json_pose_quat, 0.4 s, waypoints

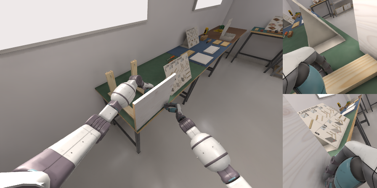R 670 -193 827, 53 73 -43, 81 -59 -1, 0, tips 20 48 152, 33 60 153, 9 62 154. L 800 -54 821, -12 -12 -99, -69 73 -1, 54, tips 20 -21 153, 33 -96 155, 8 -95 153. Base. Head 2 46. Camera 126 3 1537, 70 3 -72, 4 -100 0
{"right": {"position": [0.670, -0.193, 0.827], "rotation": [0.245, -0.754, -0.379, -0.477], "gripper": 0.000, "thumb": [0.020, 0.048, 0.152], "index": [0.033, 0.060, 0.153], "middle": [0.009, 0.062, 0.154]}, "left": {"position": [0.800, -0.054, 0.821], "rotation": [0.078, 0.368, -0.926, 0.035], "gripper": 0.054, "thumb": [0.020, -0.021, 0.153], "index": [0.033, -0.096, 0.155], "middle": [0.008, -0.095, 0.153]}, "base": [0.000, 0.000, 0.000], "head": [0.036, 0.802]}

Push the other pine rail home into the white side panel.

{"right": {"position": [0.663, -0.194, 0.828], "rotation": [0.246, -0.754, -0.383, -0.474], "thumb": [0.020, 0.051, 0.152], "index": [0.034, 0.064, 0.154]}, "left": {"position": [0.798, -0.053, 0.821], "rotation": [0.083, 0.365, -0.927, 0.033], "gripper": 0.058, "thumb": [0.020, -0.018, 0.153], "index": [0.033, -0.099, 0.155], "middle": [0.008, -0.097, 0.153]}}
